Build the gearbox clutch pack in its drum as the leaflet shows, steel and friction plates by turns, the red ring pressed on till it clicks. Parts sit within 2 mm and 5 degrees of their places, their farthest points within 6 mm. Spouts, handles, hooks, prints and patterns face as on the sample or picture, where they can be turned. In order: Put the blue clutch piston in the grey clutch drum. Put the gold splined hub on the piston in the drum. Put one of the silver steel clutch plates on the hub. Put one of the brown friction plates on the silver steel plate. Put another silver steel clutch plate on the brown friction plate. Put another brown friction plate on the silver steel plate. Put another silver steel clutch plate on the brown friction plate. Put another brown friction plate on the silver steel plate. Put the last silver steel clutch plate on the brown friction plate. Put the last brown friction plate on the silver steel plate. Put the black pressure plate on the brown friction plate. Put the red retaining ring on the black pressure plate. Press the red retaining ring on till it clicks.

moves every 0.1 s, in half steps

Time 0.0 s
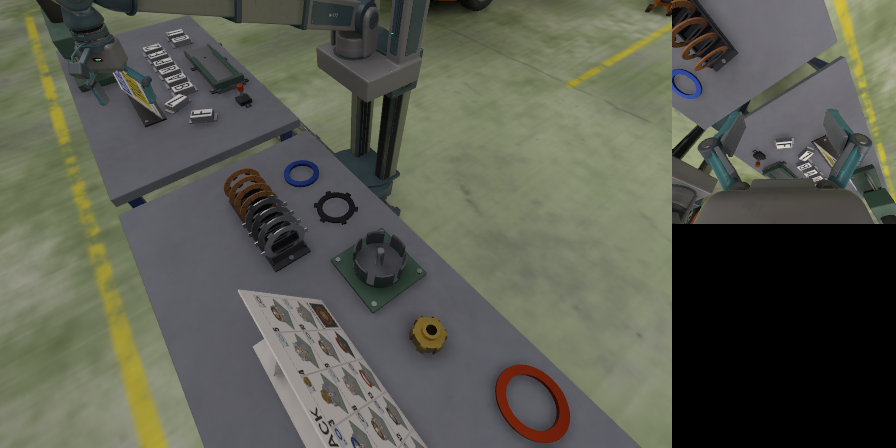C554 R378604415498600497400497492096e394555435

hold
B500505500
B500518500
B500534500
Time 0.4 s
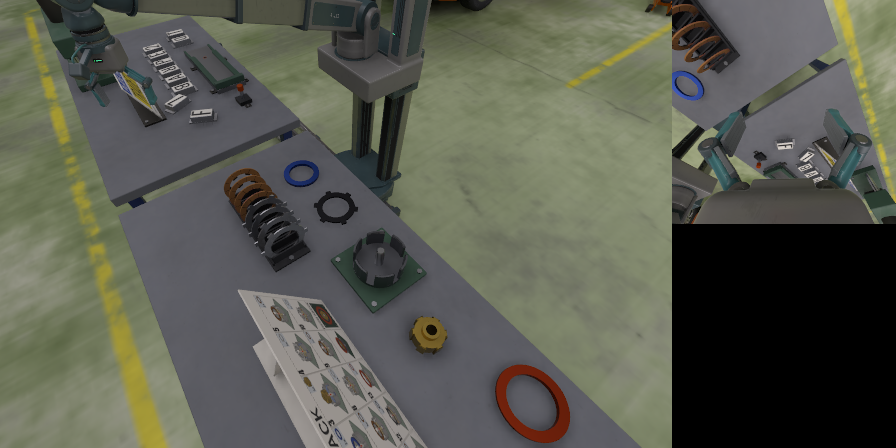C554 R380604413498600497400498492096e396555433

B500542499
B500538499
B500524500
hold
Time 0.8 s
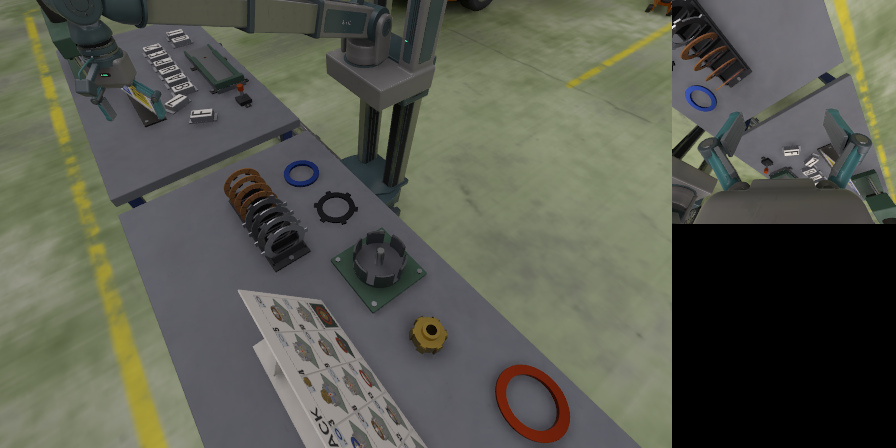C554 R388604400497600497400497492096e404555421

hold
hold
hold
hold
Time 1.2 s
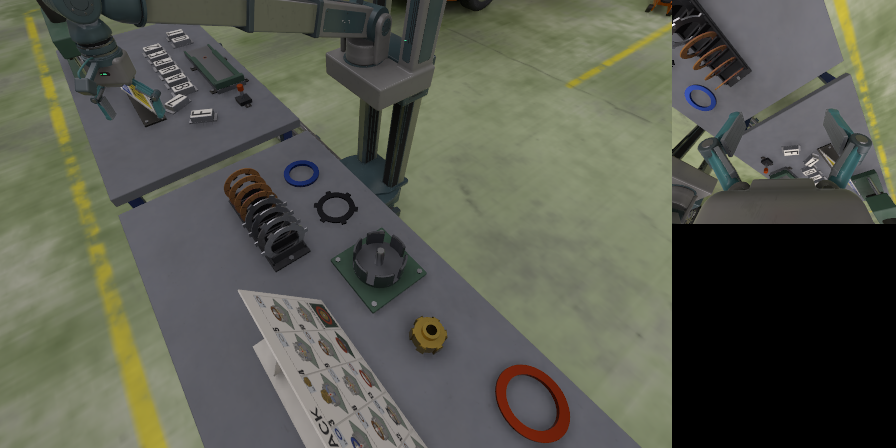C554 R388604401498600497400497492096e404555421

hold
hold
R510506502500494500460
R520514506501488502460
R541528512502474504460
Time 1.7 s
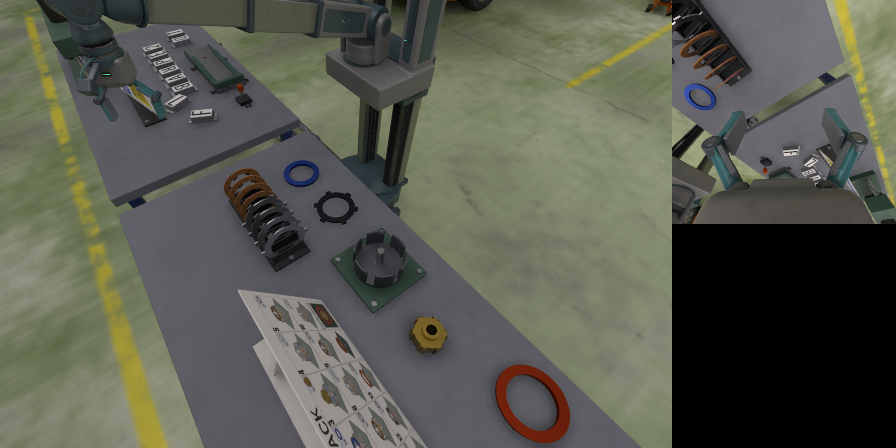C554 R389604402498600497401497490088e405556421

R561542518503462507460
R584558525504446509460
R601568528508436512466
R612576532508428512500
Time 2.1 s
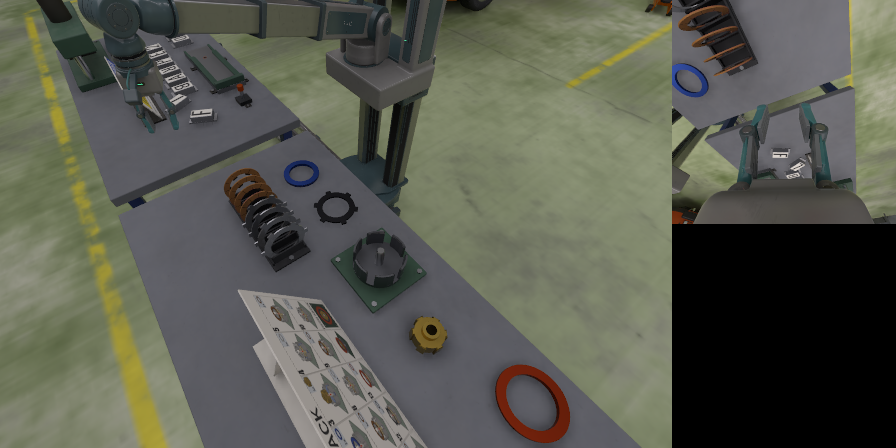C554 R400612405494600498406494466032e417563425

R616578532508424512500
R617580534508422512500
R617580534508422512500
R617580534508422512500
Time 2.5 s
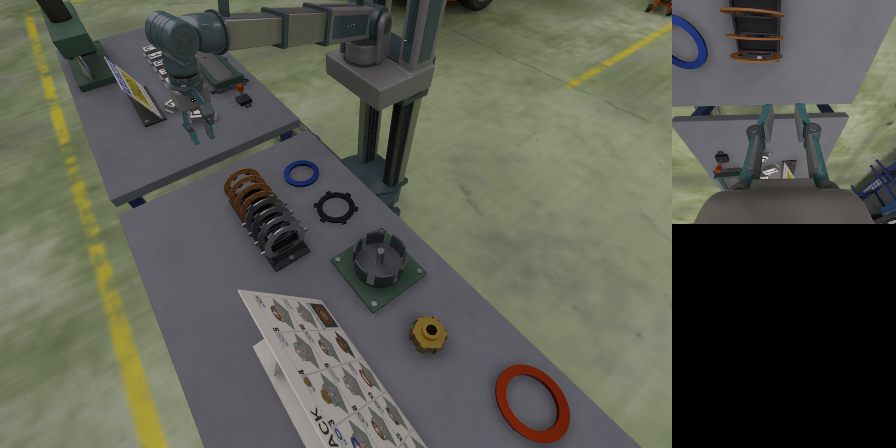C554 R417624410488599499428490432027e437575431

R619580533508424512500
R619580533506424513500
R619580533506424513500
R622582534508422512500
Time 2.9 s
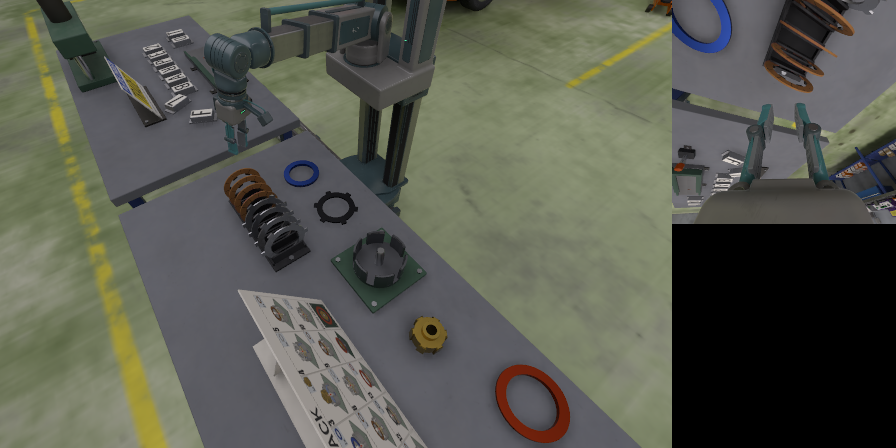C554 R436637415482598496462489408027e457587439

R620580535508422512500
R619580533508422512500
R619580533508422512500
R619578533508424512500
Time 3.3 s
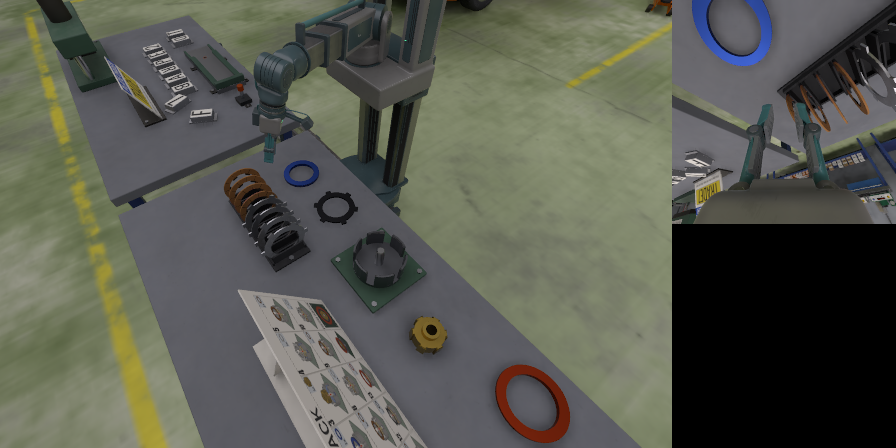C554 R454649420478597492503492400027e476598447

R617578534508424512500
R612574532507428510500
R604572529505432511500
R583570521503444507500
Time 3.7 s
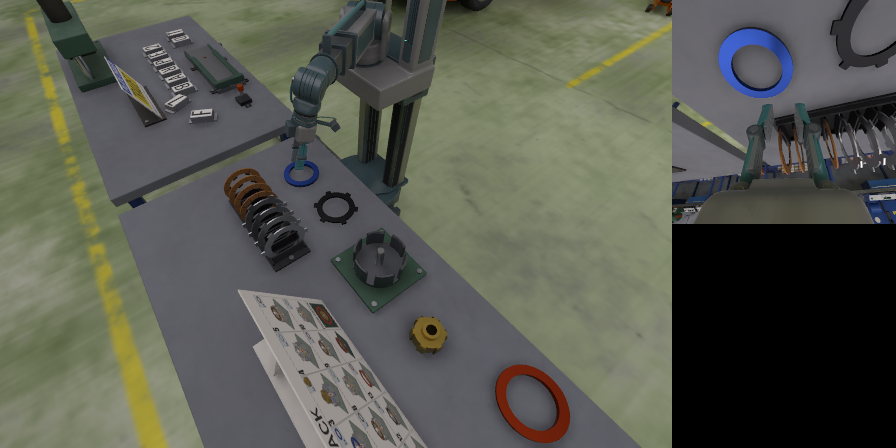C554 R471661425476596486541497409027e492609456

R561570514503458505500
R534562506503474503500
R513550500
R502530499
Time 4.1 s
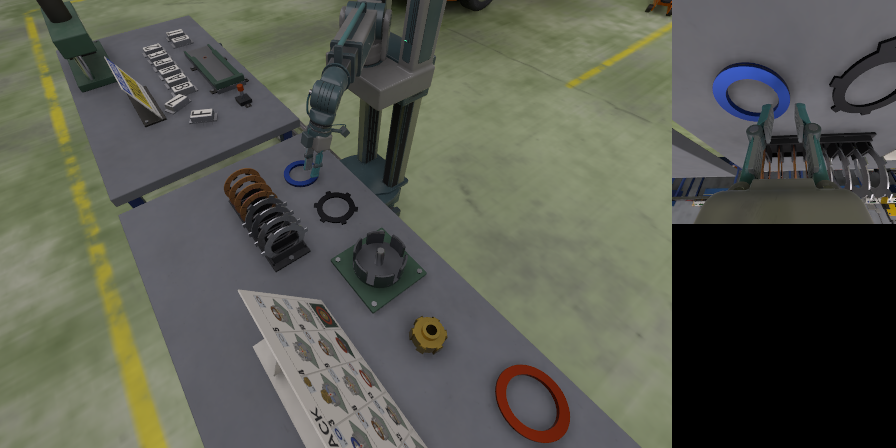C554 R479671426476596484557500418027e498617460

R499516498500498500500
hold
R500502500
hold
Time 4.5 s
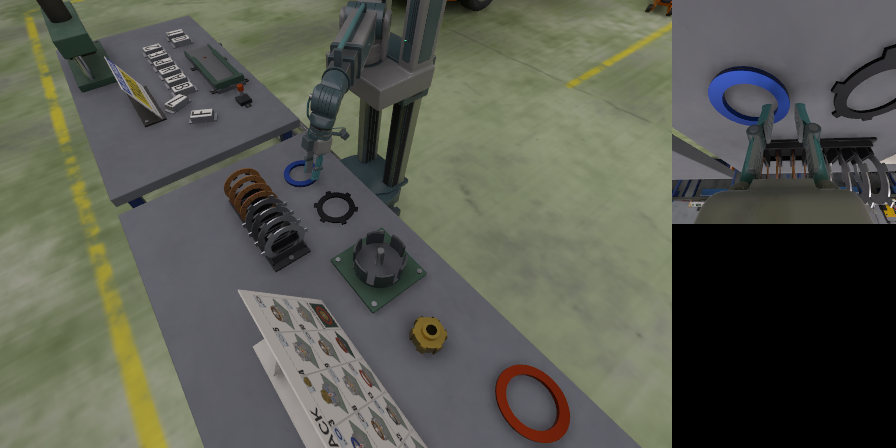C554 R479673426476596483558500418027e498619460

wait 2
R495514498
R491528495
R488536492
R488536492
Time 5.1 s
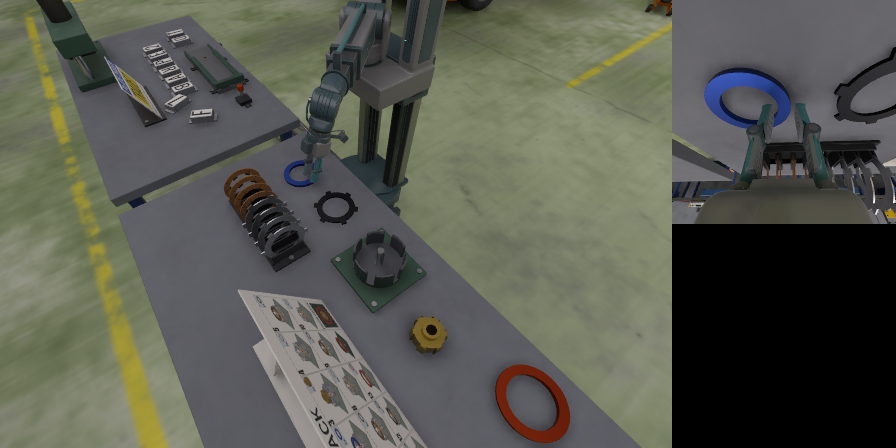C554 R478676426476596483558500418027e497621459

R491526495
hold
hold
R500502500
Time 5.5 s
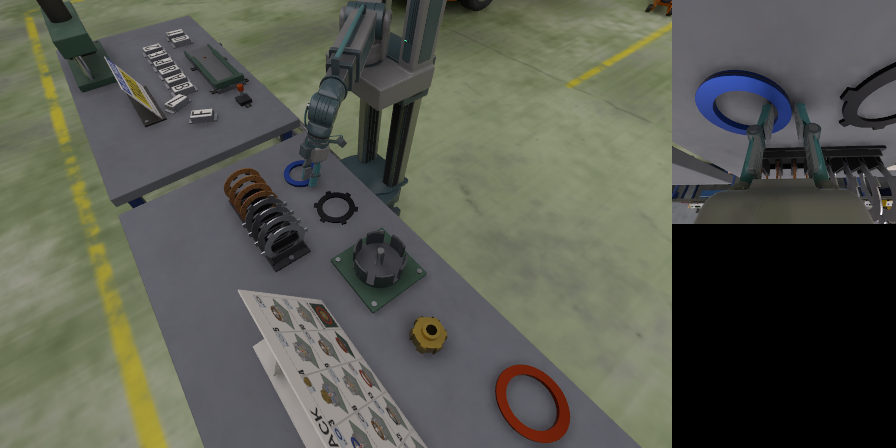C554 R476679425476596483558500418027e497624459

hold
hold
R500500500500500500473
hold
hold
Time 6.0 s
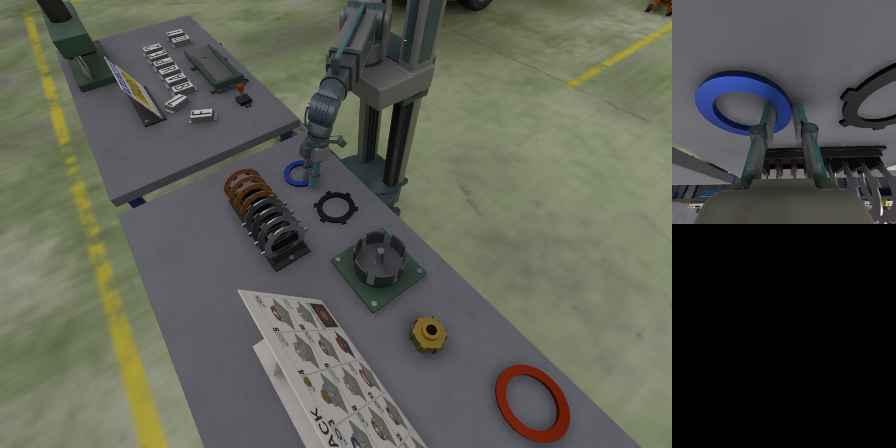C554 R476679425476596483558500418019e497624459

hold
hold
hold
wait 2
R500486500
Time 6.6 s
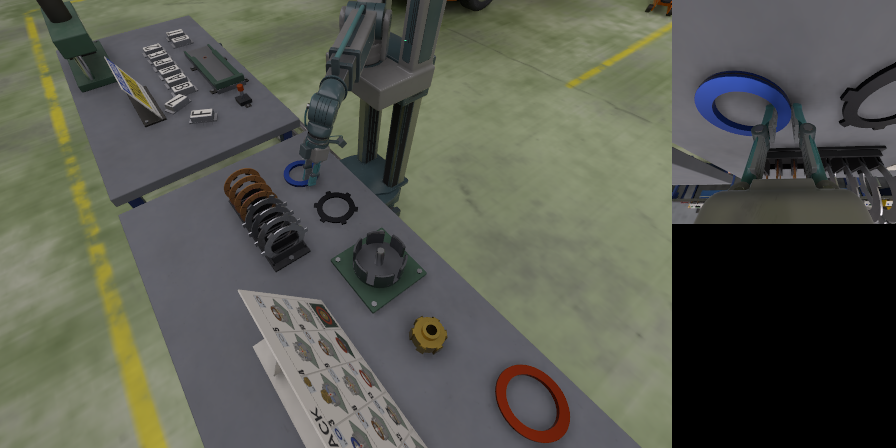C554 R476679425476596483558500418018e496624459

R501468497500498500500
R508446490500496500500
R520432476500492500500
R542436448500486500500
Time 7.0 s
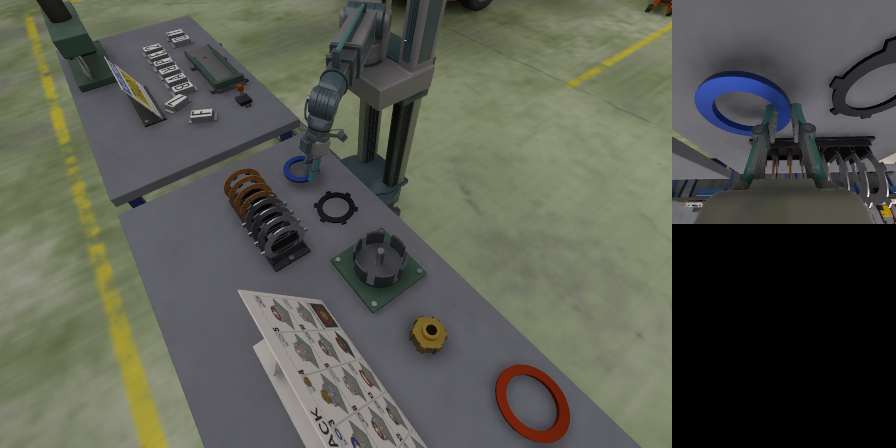C554 R478671423477596482560500420018e497619458

R560448420500478500500
R577460399500472500500
R587466387500468500500
R590468384500466500500
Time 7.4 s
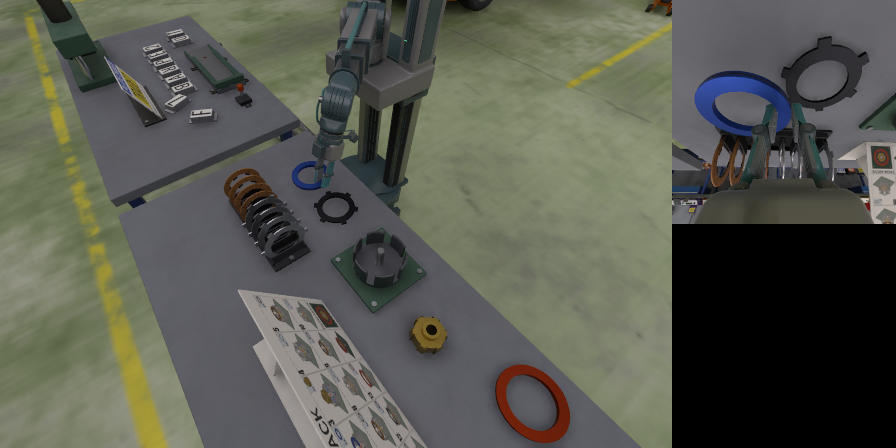C554 R489665408479596480571500429018e504613446

R591470381500466500500
R591470381500466500500
R592470380500466500500
R592470380500466500500
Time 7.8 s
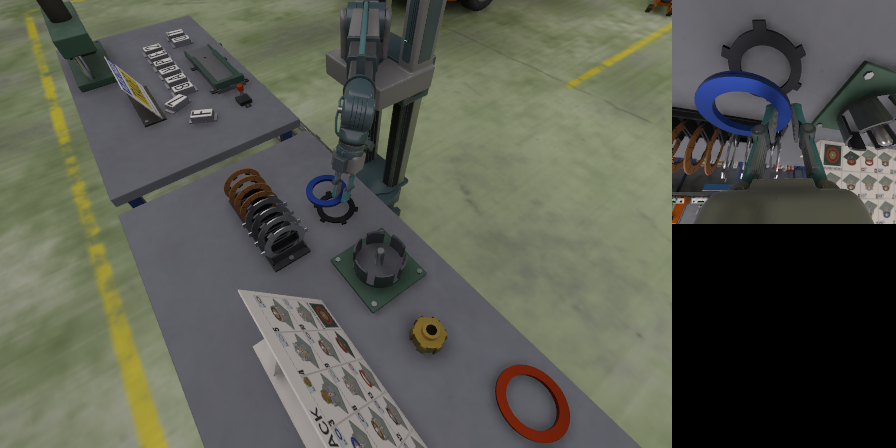C554 R503660390483596476582500443018e513609430

R591468381500466500500
R591468381500466500500
R591468381498466501500
R593470382498466501500
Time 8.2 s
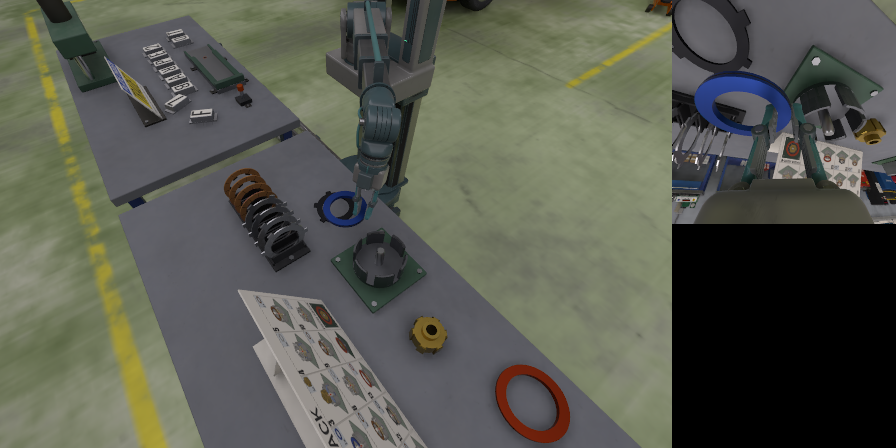C554 R517656372487596474591501459018e523604413

R593470382499466498500
R590470384500466500500
R585472388500468500500
R573488405500472500500
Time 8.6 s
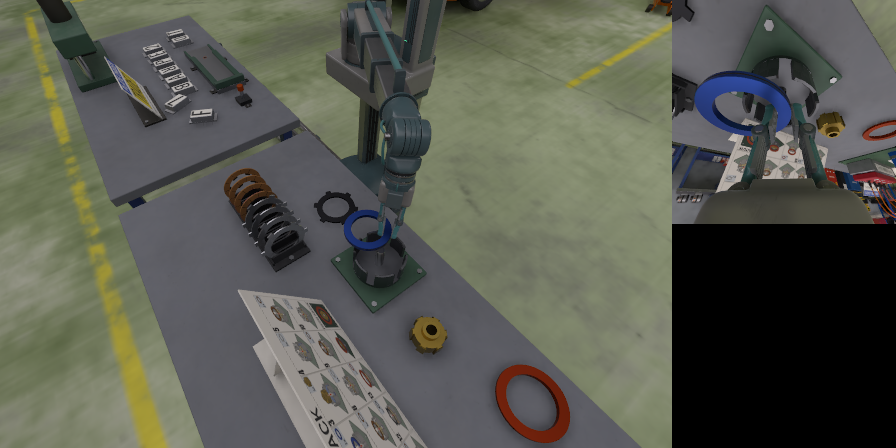C554 R531651354492596472597501475018e533600397

R560506424500478500500
R539522451
R521528473
R507522490
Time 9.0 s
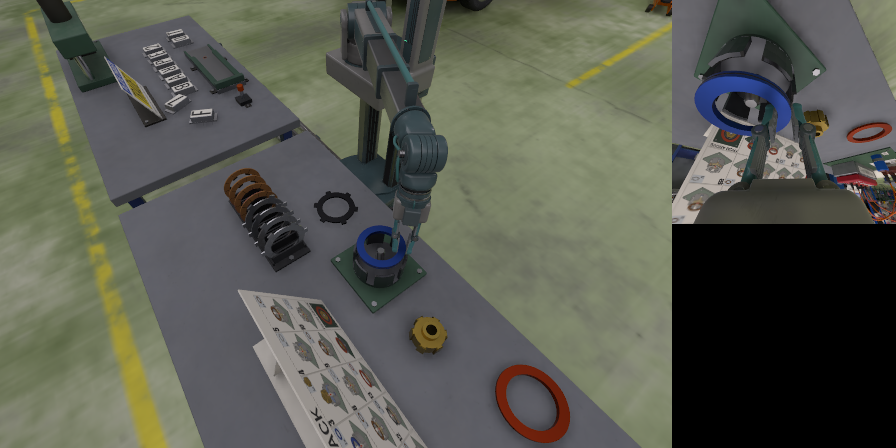C554 R537654346495596472598501483018e538602387

hold
hold
R500502500
hold
hold
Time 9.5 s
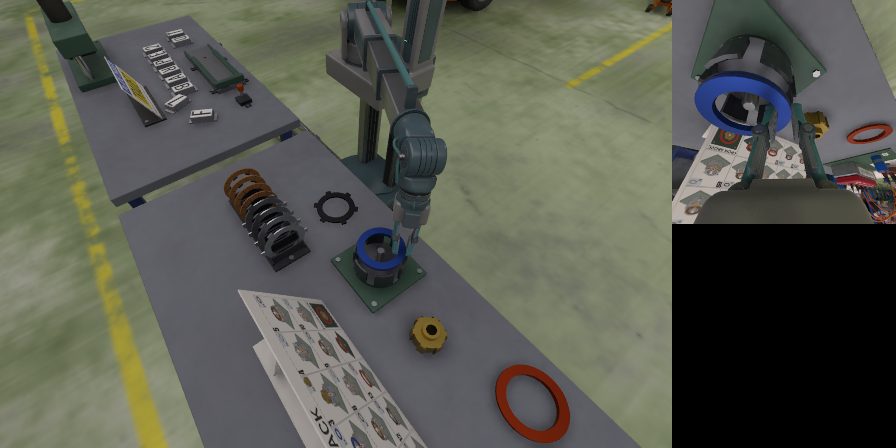C554 R537655346495596472599500483018e538603387

hold
R500508500498498501500
R501516502
R501522502
R501522502
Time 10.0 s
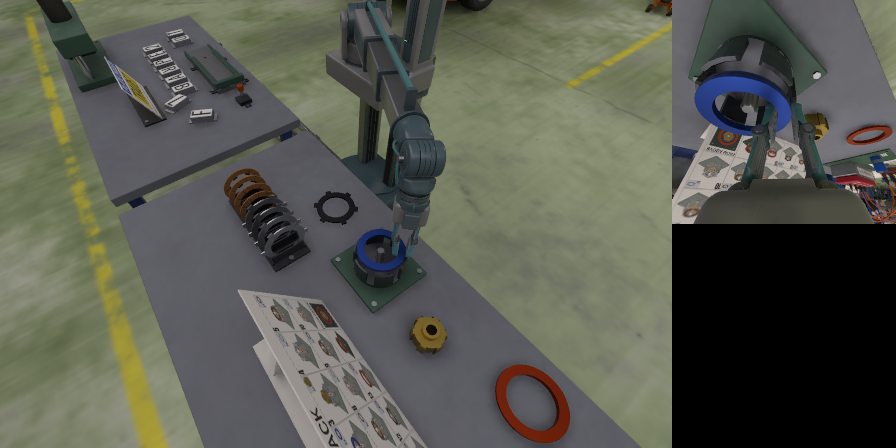C554 R537657346495596471599500484018e538605387

R501516502
hold
hold
R500500500
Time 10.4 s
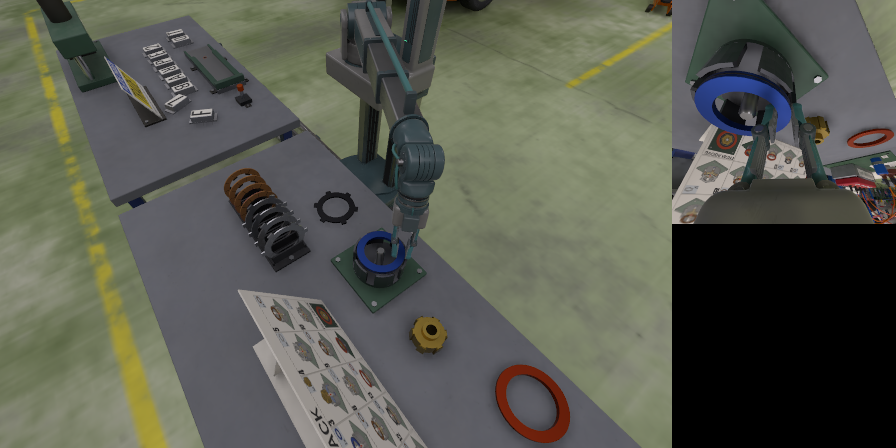C554 R537660346495596471599500484018e538607388

hold
hold
R500500500500500500510
R500500500500500500508
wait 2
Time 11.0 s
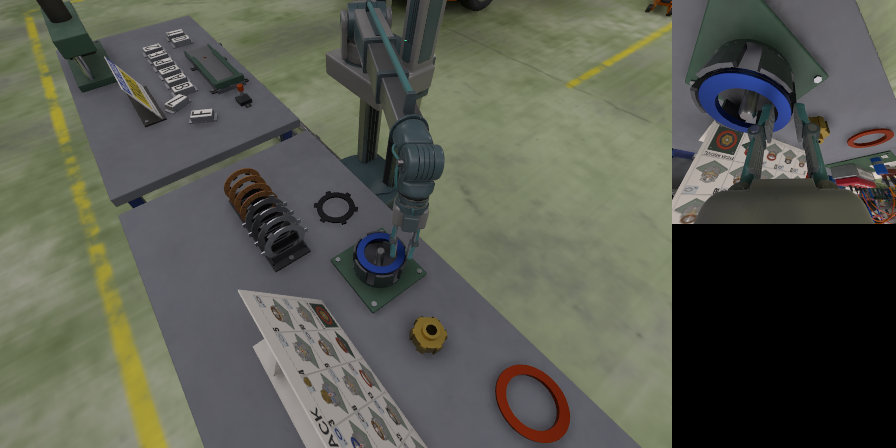C554 R537660346495596471599500484026e538607388

hold
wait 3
R500492500
R500482500
R500476500
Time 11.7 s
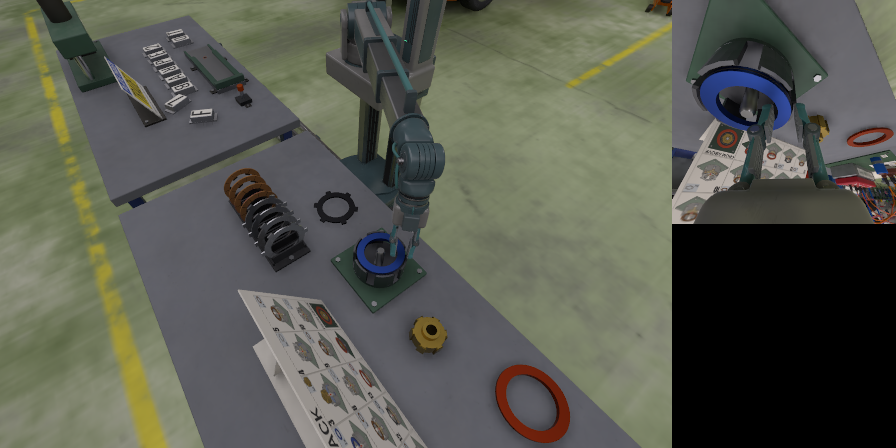C554 R537658346495595471599500484026e538606388

R500476500
hold
hold
hold
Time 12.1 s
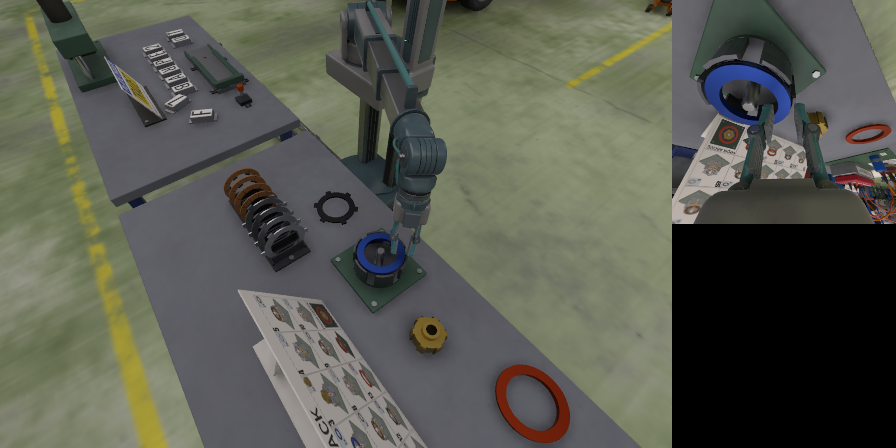C554 R537656346495596471599500484026e538604388

hold
R492500502505500497540
R481502502512500497540
R463504502526500495540
R449506504537500494540
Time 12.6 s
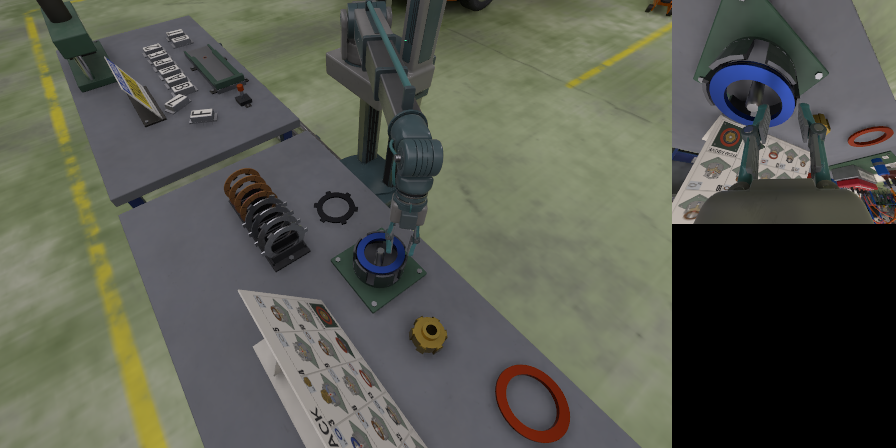C554 R535656346496597476599500484043e536603385

R443506504541500492529
R445506505539500493500
R458510504531500495500
R472516502
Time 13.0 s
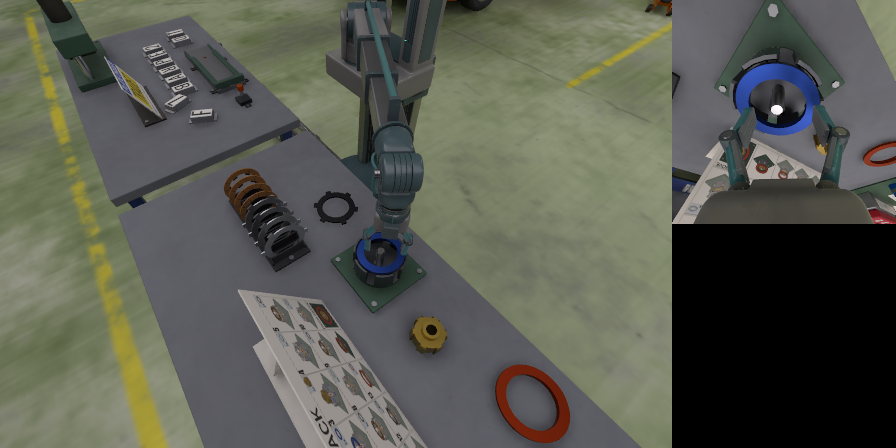C554 R526657347500600496599500484072e527602375

R487516501510500498500
hold
hold
hold
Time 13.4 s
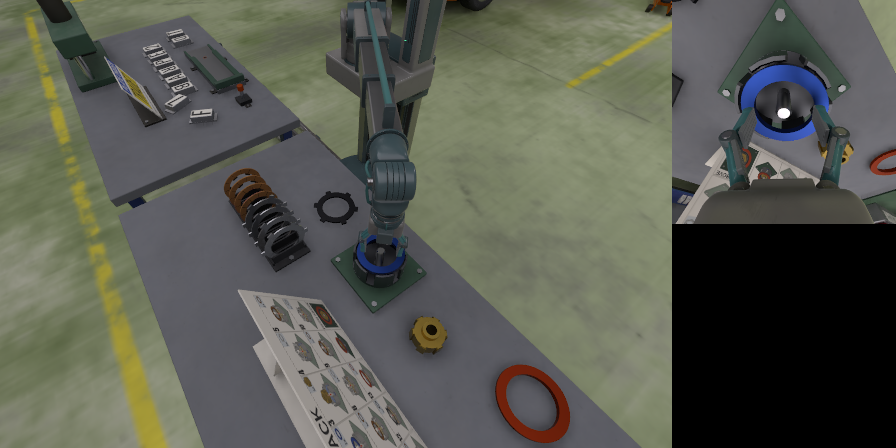C554 R525659347501600500599499484072e525604372

hold
R500506500
R500512500
R500518500
R500520500
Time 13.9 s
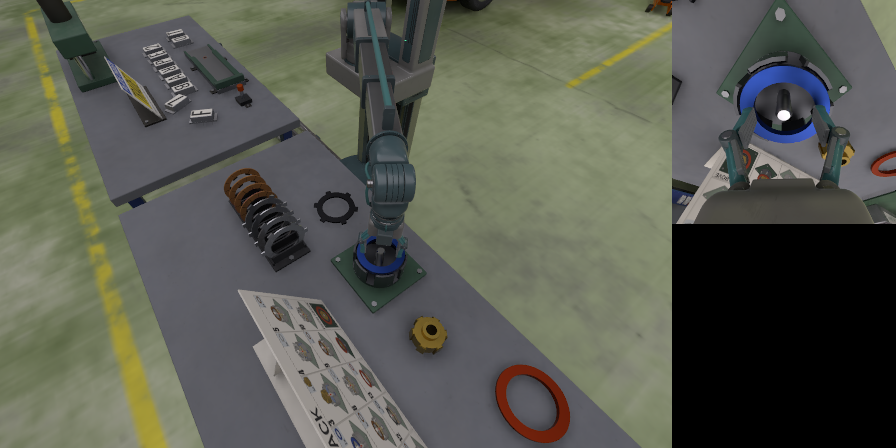C554 R525660347501600500599499484072e525605372

R500524500
R500528500
R499530498
R502536499
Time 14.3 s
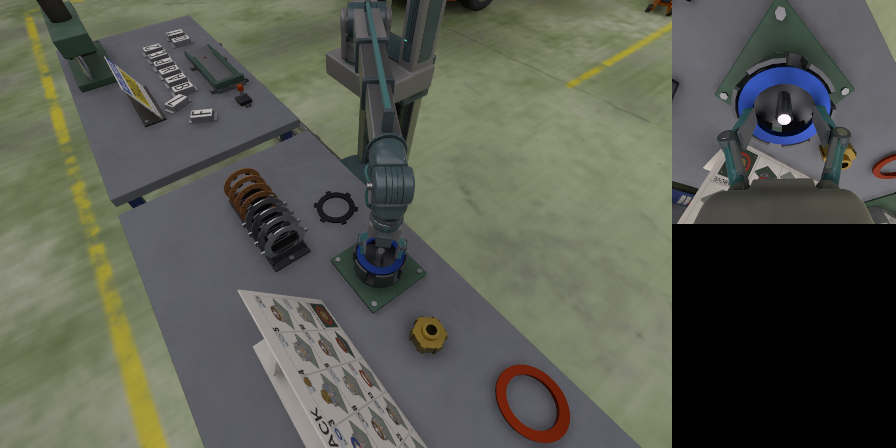C554 R525662347501600500599499484073e525607372

R499538498
R499540498
R499538498
R499540498
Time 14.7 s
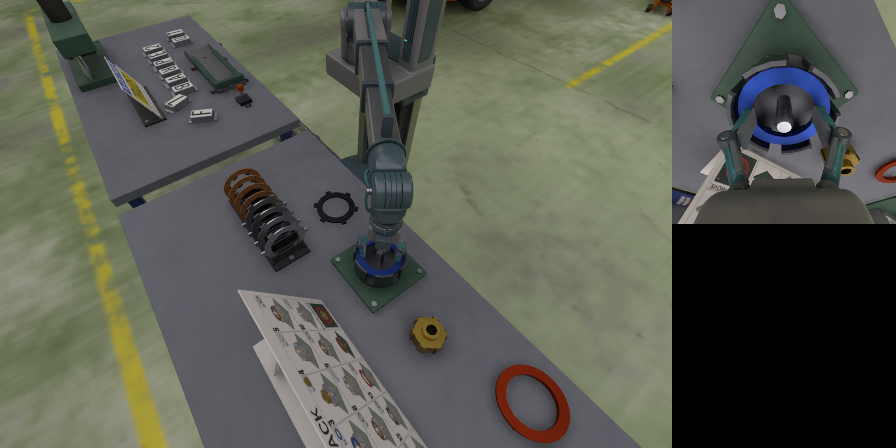C554 R525666347501600499599499484074e525611372

R499538498
R502536499
R501536497
R501534497
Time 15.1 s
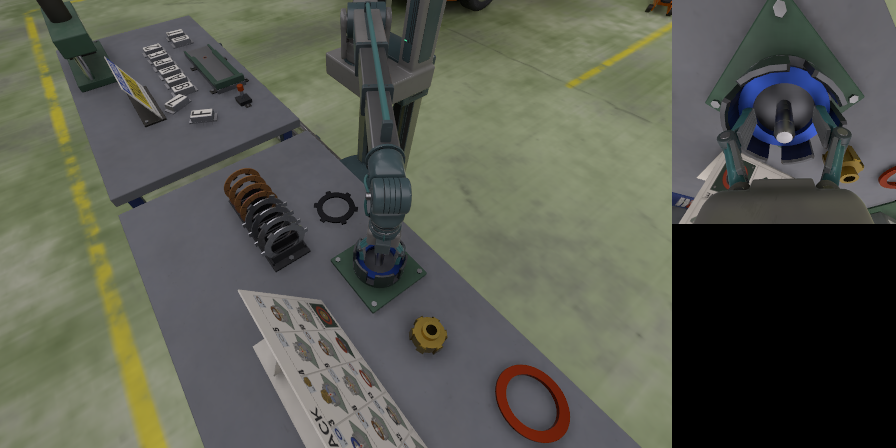C554 R525670347501600500599499484073e525614372

R501532497
R499534498
R499536498
R499534498
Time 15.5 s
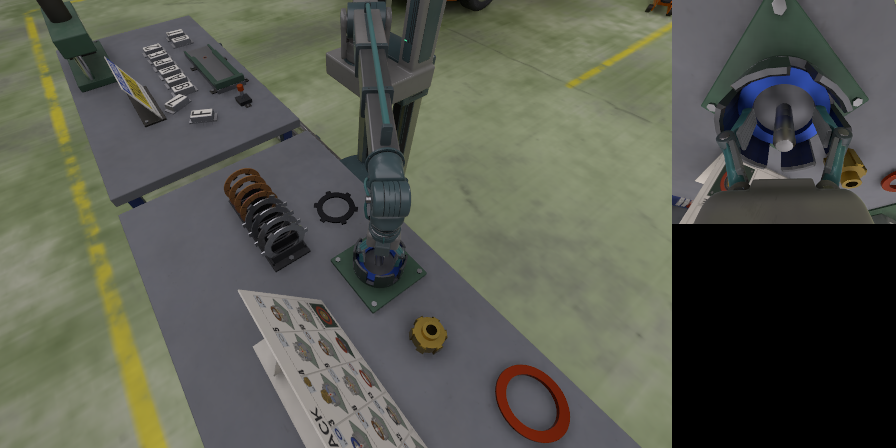C554 R525672347500600499599499484075e525616373

R501536497
R502538499
hold
hold
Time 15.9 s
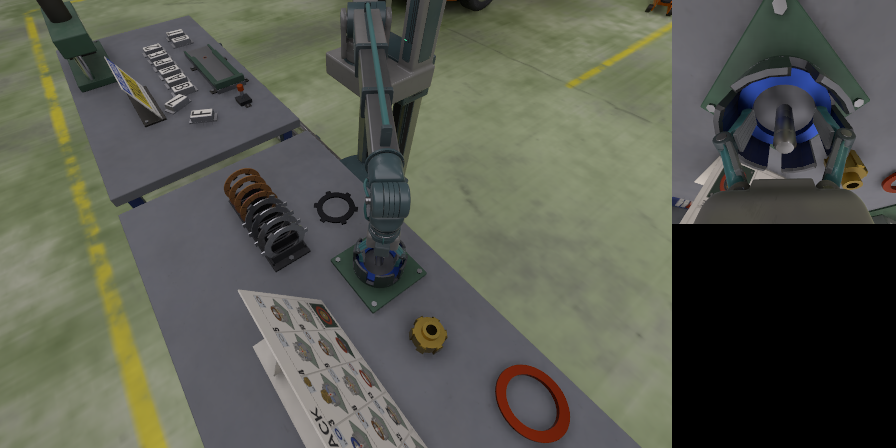C554 R525672347500600499599499484078e525617372

hold
R502524499502500499503
R502508499
R502478499
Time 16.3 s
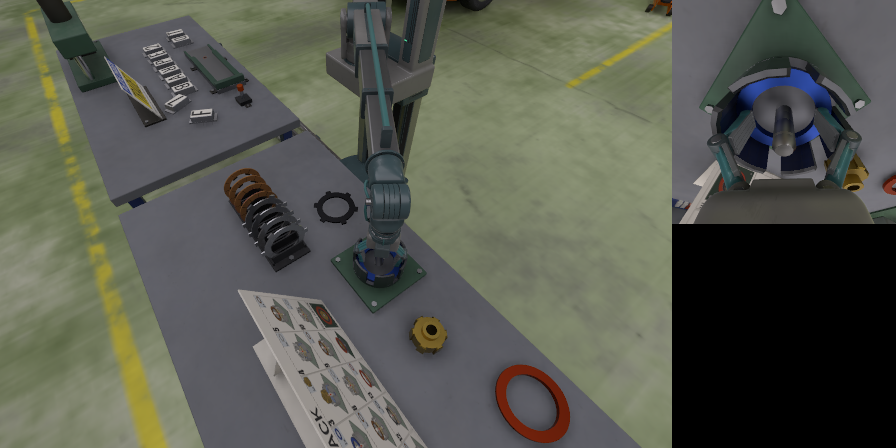C554 R525673347500600500599500484083e525617372

R500444500
R500420500
R500412500
R499428498
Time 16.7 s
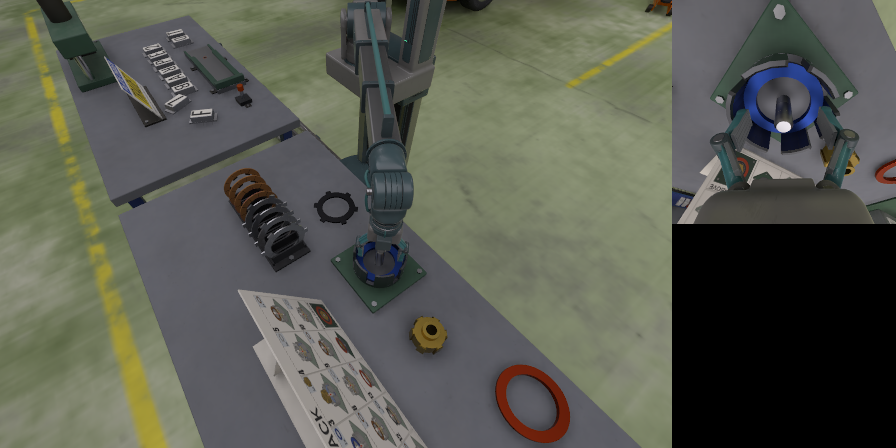C554 R525663347501600500599499484083e525608372

R499450498
R500470500
hold
hold
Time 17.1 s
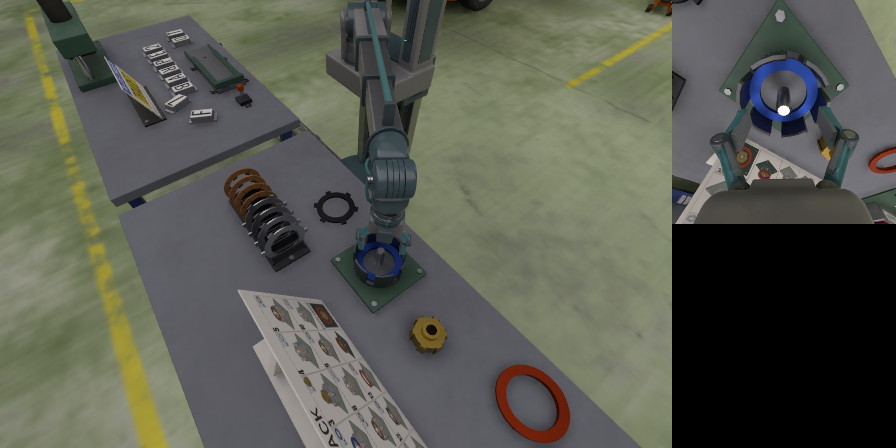C554 R525657347501600500599499484083e525603372

hold
hold
R507490490496500502471
R515482475495500503500
R536480444486500504500
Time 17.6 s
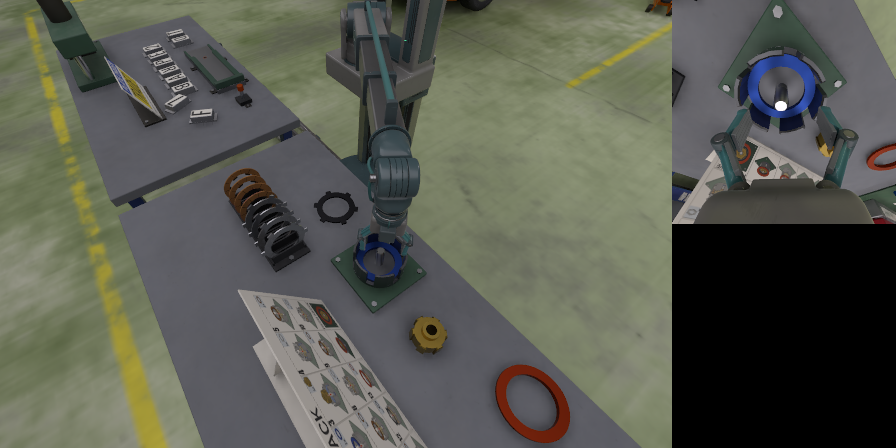C554 R526655345500600498599500484079e526601372

R555486413478500504500
R573494385471500504500
R583502369468500506500
R587508363466500507500
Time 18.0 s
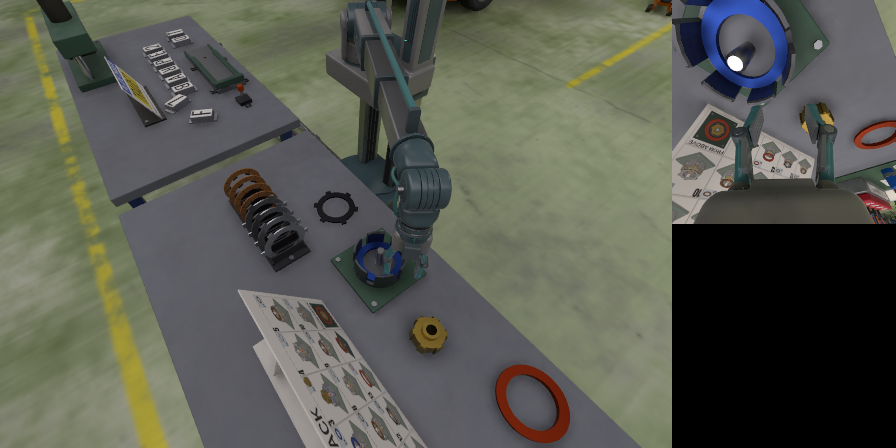C554 R537654329497599484599500484054e535600364

R587514363465500505500
R577526376469500505500
R563536394473500504500
R542542423
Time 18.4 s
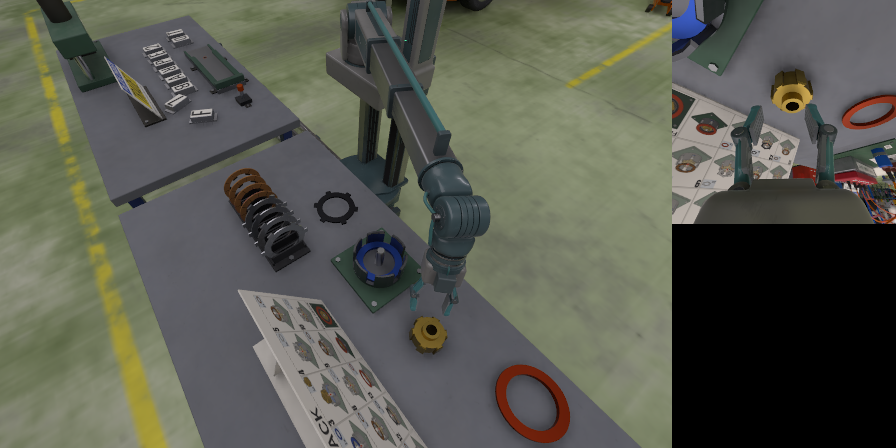C554 R548658310494595469599500483054e548605353

R521540451
R509528476
R502518490
hold
